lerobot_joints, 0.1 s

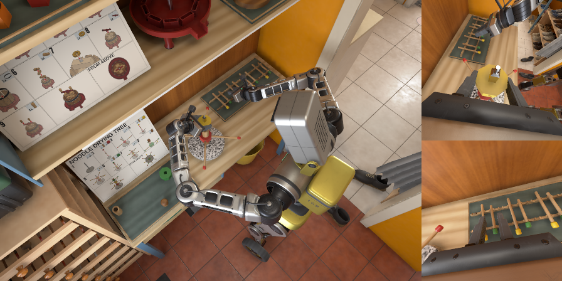R joints 63 54 -85 103 19 -59 -99, 570 -281 130, 75 -14 -64, -18 -98 0, 26. L joints 81 29 -82 72 -55 66 -67, 521 13 247, -11 -75 -66, -99 16 -2, 60. Torso joints 490. Base. Camera 41 527 1471, 29 -33 -90, -78 -62 -2
{"right_j1.pos": 62.8, "right_j2.pos": 54.4, "right_j3.pos": -85.5, "right_j4.pos": 102.5, "right_j5.pos": 19.4, "right_j6.pos": -58.6, "right_j7.pos": -98.6, "right_grip.pos": 23, "left_j1.pos": 80.9, "left_j2.pos": 28.6, "left_j3.pos": -82.2, "left_j4.pos": 71.5, "left_j5.pos": -55.1, "left_j6.pos": 65.5, "left_j7.pos": -67.0, "left_grip.pos": 54, "t1.pos": 490.0, "forward.pos": 0.0, "left.pos": 0.0, "turn_left.pos": 0.0}

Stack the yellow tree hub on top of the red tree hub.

{"right_j1.pos": 62.9, "right_j2.pos": 54.4, "right_j3.pos": -85.5, "right_j4.pos": 102.5, "right_j5.pos": 19.5, "right_j6.pos": -58.6, "right_j7.pos": -98.6, "right_grip.pos": 23, "left_j1.pos": 80.6, "left_j2.pos": 28.6, "left_j3.pos": -82.2, "left_j4.pos": 71.2, "left_j5.pos": -55.3, "left_j6.pos": 65.4, "left_j7.pos": -67.4, "left_grip.pos": 45, "t1.pos": 490.0, "forward.pos": 0.0, "left.pos": 0.0, "turn_left.pos": 0.0}
